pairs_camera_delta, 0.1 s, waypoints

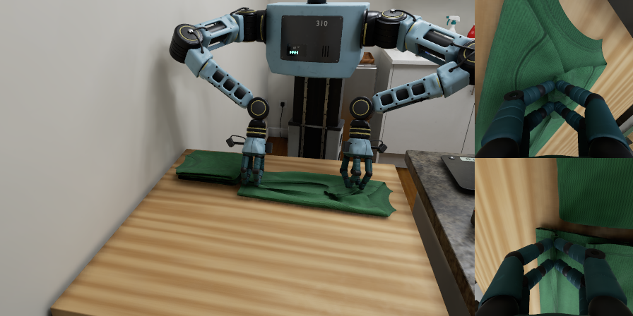R 43 71 1119, -10 99 4, 25 -1 97, 0, tips 19 -8 130, 19 8 129, -19 8 129, -19 -8 130. L 344 77 1081, -9 100 4, 22 6 -97, 0, tips 18 10 130, 19 -6 129, -19 -5 128, -19 6 129. Base. Camera 1425, -2 -90 -43

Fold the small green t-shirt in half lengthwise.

R: position x=+2 y=+2 z=+6 rotation rx=+2.2 ry=+0.3 rz=-0.6 thumb thumb_x=+0 thumb_y=+8 thumb_z=-3 index index_x=+0 index_y=-11 index_z=-5 middle middle_x=+0 middle_y=-11 middle_z=-5 ring ring_x=+0 ring_y=+12 ring_z=-6 | L: position x=+4 y=-1 z=+13 rotation rx=+3.0 ry=-0.3 rz=-0.8 thumb thumb_x=+0 thumb_y=-8 thumb_z=-3 index index_x=+0 index_y=+11 index_z=-5 middle middle_x=+0 middle_y=+9 middle_z=-4 ring ring_x=+0 ring_y=-10 ring_z=-5 | base forward=+0 left=+0 turn_left=+0.0
